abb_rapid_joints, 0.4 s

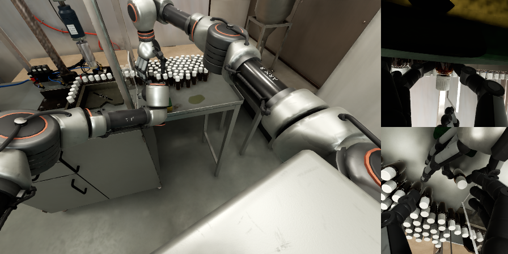R joints 94 15 -86 28 -92 96 91, 750 -218 989, 0 0 -100, -22 98 0, 78, tips 0 -48 145, 23 47 147, 0 48 147, -23 47 147. L joints 86 -14 -118 65 33 -62 16, 744 -181 908, 84 -9 -53, 9 100 -2, 27, tips 0 23 145, 23 -78 145, 0 -22 147, -23 -78 145. Torso joints 641. Camera 117 -39 1368, 56 -33 -76, -50 -86 0
T_ROB_R: MoveAbsJ [94.4,14.7,-86.4,28.0,-92.3,96.0,90.7], vmax, fine, tool0;
T_ROB_R: g_MoveTo 78.2;
T_ROB_R: Set_thumb [0.0,-48.4,145.3];
T_ROB_R: Set_index [23.0,46.8,146.9];
T_ROB_R: Set_middle [0.0,47.5,147.1];
T_ROB_R: Set_ring [-23.0,46.9,147.0];
T_ROB_L: MoveAbsJ [86.3,-13.7,-118.3,65.4,32.5,-61.7,16.5], vmax, fine, tool0;
T_ROB_L: g_MoveTo 27.4;
T_ROB_L: Set_thumb [0.0,23.3,144.7];
T_ROB_L: Set_index [23.0,-78.0,145.1];
T_ROB_L: Set_middle [0.0,-21.8,146.6];
T_ROB_L: Set_ring [-23.0,-77.6,144.8];
Set_torso [641.3];

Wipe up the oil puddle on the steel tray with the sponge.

T_ROB_R: MoveAbsJ [94.2,15.7,-86.4,29.5,-92.2,95.8,87.4], vmax, fine, tool0;
T_ROB_R: g_MoveTo 78.1;
T_ROB_R: Set_thumb [0.0,-48.8,145.2];
T_ROB_R: Set_index [23.0,47.4,146.8];
T_ROB_R: Set_middle [0.0,46.7,147.1];
T_ROB_R: Set_ring [-23.0,46.7,147.3];
T_ROB_L: MoveAbsJ [89.9,-10.1,-116.1,79.4,32.0,-70.5,20.2], vmax, fine, tool0;
T_ROB_L: g_MoveTo 45.7;
T_ROB_L: Set_thumb [0.0,33.3,144.7];
T_ROB_L: Set_index [23.0,-98.6,132.3];
T_ROB_L: Set_middle [0.0,-30.9,146.6];
T_ROB_L: Set_ring [-23.0,-96.7,134.0];
Set_torso [644.1];
